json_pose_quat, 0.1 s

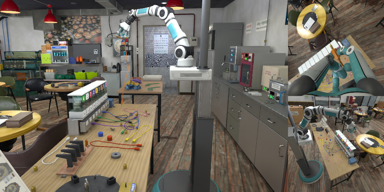R 659 -422 1536, 62 -12 -77, -78 0 -63, 39, tips 0 28 100, 13 -1 144, 16 22 108, -16 22 109, -14 -2 144. Base. Camera 183 1751 1418, 10 -97 -21, -99 -11 -1
{"arm": {"position": [0.659, -0.422, 1.536], "rotation": [0.196, -0.650, 0.681, -0.275], "gripper": 0.039, "thumb": [0.000, 0.028, 0.100], "index": [0.013, -0.001, 0.144], "middle": [0.016, 0.022, 0.108], "ring": [-0.016, 0.022, 0.109], "little": [-0.014, -0.002, 0.144]}, "base": [0.000, 0.000, 0.000]}

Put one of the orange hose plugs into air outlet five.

{"arm": {"position": [0.658, -0.464, 1.499], "rotation": [0.202, -0.652, 0.683, -0.260], "index": [-0.002, 0.001, 0.134], "little": [0.001, -0.001, 0.135]}}
